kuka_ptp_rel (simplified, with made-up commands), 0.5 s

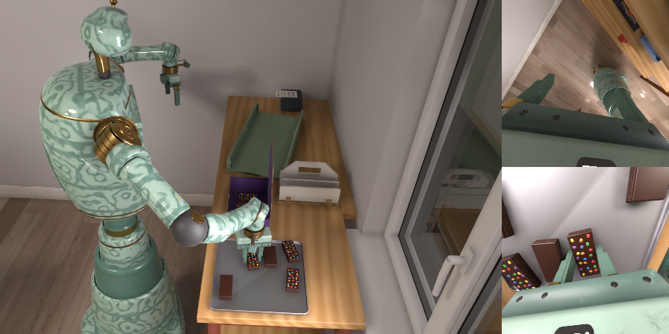R joints 53 61 -79 95 91 -80 158, 406 -366 21, 0 0 -100, -99 15 0, 38. L joints -35 77 39 121 121 -118 72, 303 468 219, 0 0 -100, 17 -98 0, 110. Torso joints 437. Base. Camera 46 -1289 1129, 28 76 -59, 95 -32 4

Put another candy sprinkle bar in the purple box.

R: PTP_REL {A1 4.59, A2 3.76, A3 0.92, A4 9.49, A5 5.17, A6 -8.06, A7 2.02}
R: GRIP(35.2)
L: PTP_REL {A1 -0.01, A2 -0.06, A3 0.03, A4 -0.01, A5 -0.01, A6 -0.04, A7 -0.04}
